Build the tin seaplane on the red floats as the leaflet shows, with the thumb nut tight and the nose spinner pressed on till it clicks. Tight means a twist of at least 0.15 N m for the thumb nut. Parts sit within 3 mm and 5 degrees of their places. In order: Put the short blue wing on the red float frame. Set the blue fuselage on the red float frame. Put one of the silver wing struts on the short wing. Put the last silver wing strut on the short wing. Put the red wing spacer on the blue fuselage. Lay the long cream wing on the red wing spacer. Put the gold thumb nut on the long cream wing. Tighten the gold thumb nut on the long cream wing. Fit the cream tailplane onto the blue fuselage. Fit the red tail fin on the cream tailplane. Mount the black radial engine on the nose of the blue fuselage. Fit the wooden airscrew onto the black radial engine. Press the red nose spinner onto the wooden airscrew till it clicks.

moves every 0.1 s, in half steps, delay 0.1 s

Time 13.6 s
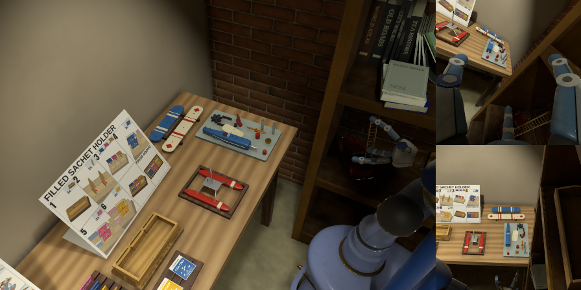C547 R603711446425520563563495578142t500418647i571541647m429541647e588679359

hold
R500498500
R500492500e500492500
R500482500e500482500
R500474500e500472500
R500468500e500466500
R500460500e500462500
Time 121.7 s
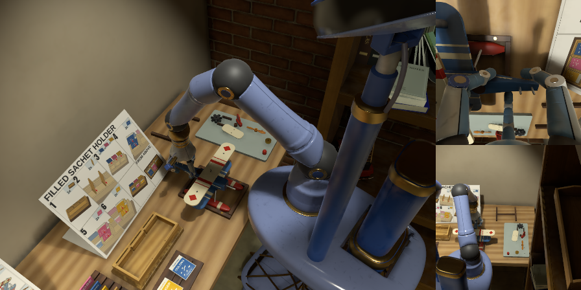C547 R449745451500600500446500584051t500466646i529517647m471517646e493622419

hold
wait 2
R500480500
R502458502
R511440507500498500500
R520430513500494500500t500502500i497499500m502499500
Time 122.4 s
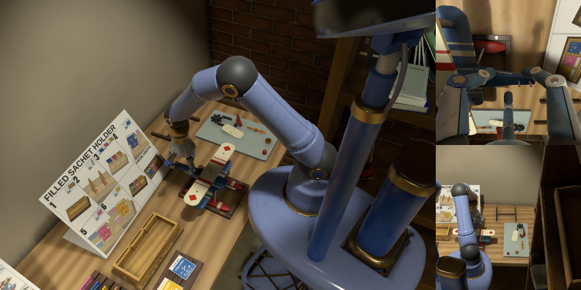C547 R449739451500600500446500584052t500466646i529517647m470517646e496620419

R540436525500488498500t500505500i495497500m504498500
R562454536498484498500
R582474549498478498500t500505500i495497500m504498500
R597490557500474498500t500504500m504498500
R601498561500472500500t500501500m501499500
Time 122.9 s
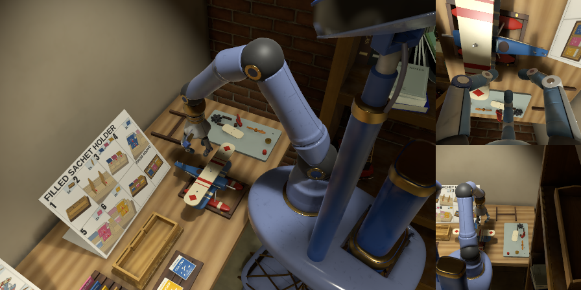C547 R465726461500600500434500575041t500472646i524514647m475515646e510610421

R601500561500470500500t500504499i494496498m506496498
R604500562500470498500t500501500i499499500m501499500
R604500562500470498500t500504499i496498498m505497499
R603500560500472498500t500499501i503502501m499501501
R603500560500472498500
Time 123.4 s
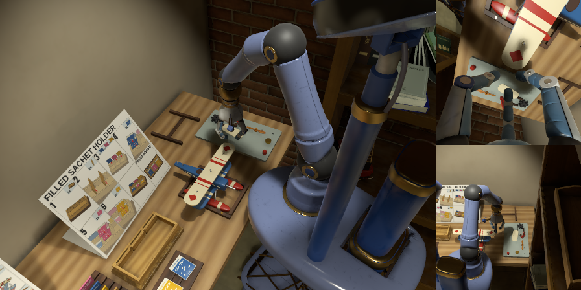C547 R497726480499600500414500551031t500476646i519511646m479512646e525606430

R604500562500470498500
R602500563500470498500
R595506557500474500500
R588518552502476500500e512514541
R566542541502480498500e501522550
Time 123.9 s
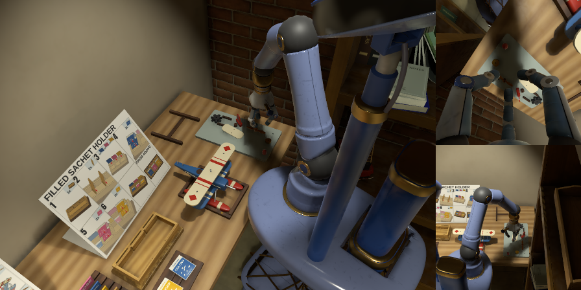C547 R522727495499600499404499529036t500474647i523513647m478513646e532607438

R542568526500488498500e496532561
R522586513500494500500e489540566
R506592503502498500500e486544562
R500574500
R498548498
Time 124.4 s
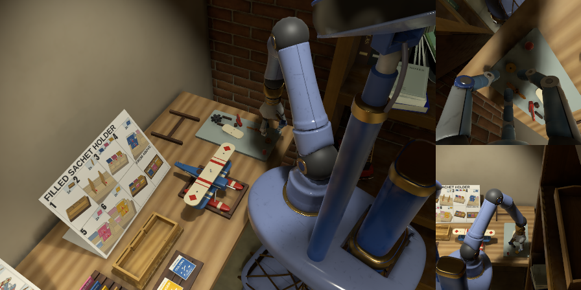C547 R531748500500600499402501520036t500474647i523513647m477513646e531616455

R498522498
hold
hold
R500500500
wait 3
R495514497500504500500
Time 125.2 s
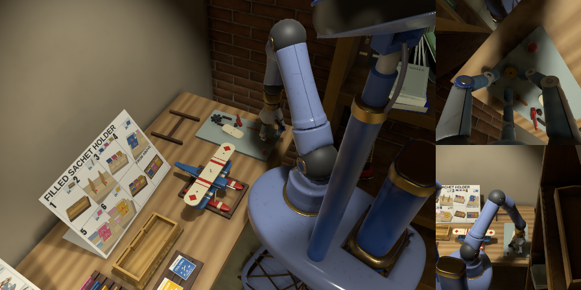C547 R531752500500600500402500520036t500474647i523513647m477513646e530620459

R493528493500506500500
R495532497
R500530498
R500518500
hold
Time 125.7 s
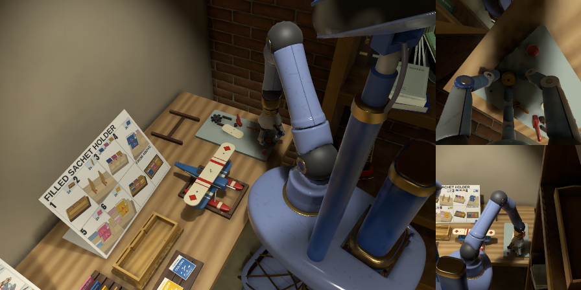C547 R530759500500600500403501523036t500474647i523513647m477513646e529624463

hold
Rt500504500i497499500m502499500
Rt500506500i495498500m504498500
Rt500506500
Rt500506499i495497499m504498500
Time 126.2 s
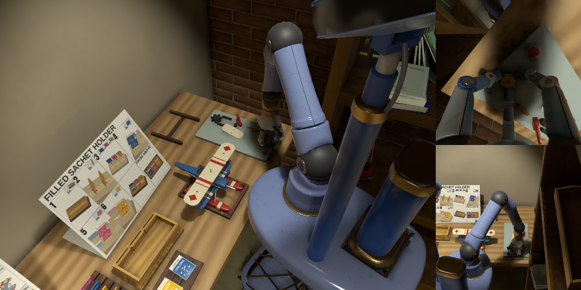C547 R530760499500600500403500523030t500478647i522512647m480512646e529624463

Rt500506499i494497499m504498500
Rt500505500i495497500m504498500
Rt500499500i499500500m504497500
Rt500502498i496498498m503497498
Rt500506497i492495496m507495496
